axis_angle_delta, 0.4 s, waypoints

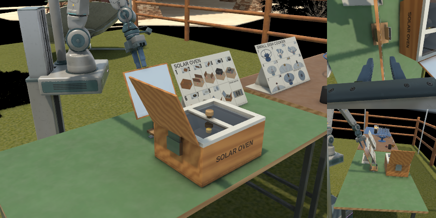R 371 -241 287, 24 -36 -90, 53 -73 43, 36. Base. Camera 409 -1624 656, 4 92 -39, 100 -5 -2

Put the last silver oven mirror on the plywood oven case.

position: 2.3 -0.2 -2.9; rotation: 0.80 0.13 0.58 0.8
base: -0.1 0.0 0.0
